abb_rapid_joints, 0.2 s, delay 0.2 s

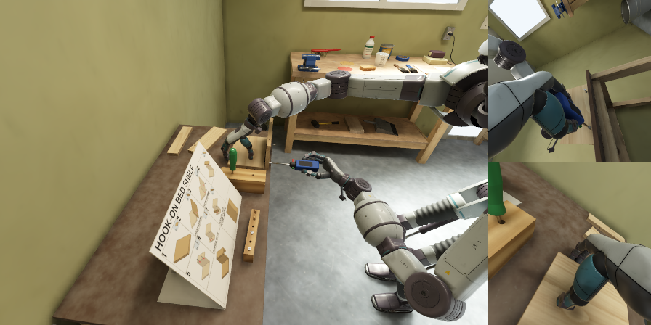R joints 112 29 -87 70 61 -64 47, 951 -124 28, -13 0 -99, 99 0 -13, 91, tips 21 3 153, 30 115 154, 6 115 154. L joints 61 29 -77 115 -70 -45 26, 634 -126 7, 100 2 -1, -2 93 -36, 35, tips 22 -29 153, 29 -85 154, 5 -84 154. Torso joints 372. Base. Camera 812 788 727, 10 -78 -62, -99 -13 1
T_ROB_R: MoveAbsJ [111.7,28.9,-86.6,70.4,61.2,-64.4,47.0], vmax, fine, tool0;
T_ROB_R: g_MoveTo 91.2;
T_ROB_R: Set_thumb [21.5,3.4,153.0];
T_ROB_R: Set_index [29.6,114.9,154.1];
T_ROB_R: Set_middle [5.9,115.1,154.5];
T_ROB_L: MoveAbsJ [60.8,29.3,-77.4,115.2,-70.0,-44.7,26.0], vmax, fine, tool0;
T_ROB_L: g_MoveTo 34.9;
T_ROB_L: Set_thumb [21.6,-29.3,152.8];
T_ROB_L: Set_index [29.4,-84.7,154.2];
T_ROB_L: Set_middle [5.3,-84.5,154.0];
Set_torso [371.6];
Set_base [0.0,0.0,0.0];

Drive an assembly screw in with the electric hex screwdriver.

T_ROB_R: MoveAbsJ [111.3,29.1,-86.9,71.1,60.4,-63.8,47.6], vmax, fine, tool0;
T_ROB_R: g_MoveTo 88.2;
T_ROB_R: Set_thumb [21.8,3.0,153.1];
T_ROB_R: Set_index [29.7,111.2,154.5];
T_ROB_R: Set_middle [6.0,111.6,154.5];
T_ROB_L: MoveAbsJ [61.5,29.5,-77.2,114.8,-68.9,-44.0,25.3], vmax, fine, tool0;
T_ROB_L: g_MoveTo 19.9;
T_ROB_L: Set_thumb [18.0,-74.2,135.0];
T_ROB_L: Set_index [29.1,-54.0,142.4];
T_ROB_L: Set_middle [6.1,-70.5,149.4];
Set_base [-0.1,0.1,0.0];
